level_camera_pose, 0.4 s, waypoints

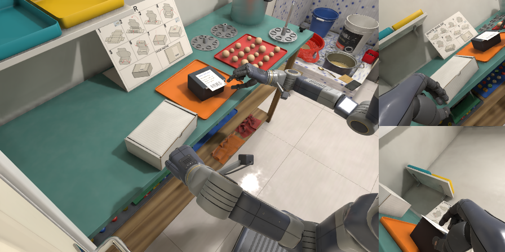R 185 642 774, -85 53 1, -53 -85 0, 13, tips 15 27 124, 15 66 125, 6 44 75, -10 40 66, -22 39 60. L 5 591 353, -3 96 29, 56 26 -79, 9, tips 15 -35 124, 23 -59 126, 6 -59 125, -10 -41 66, -21 -39 60. Base. Camera 1544, 1 76 65, 100 -2 0
R546661443415553501447415500013t500500500i500500500m500500500r500500500l500500500 L501648338497596529556526421009t500500500i500500500m500500500r500500500l500500500 B500500500

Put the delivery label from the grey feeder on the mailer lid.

R538660444415553501447415500013i500501500r500500501 L501648338497596529556526421008l501501499
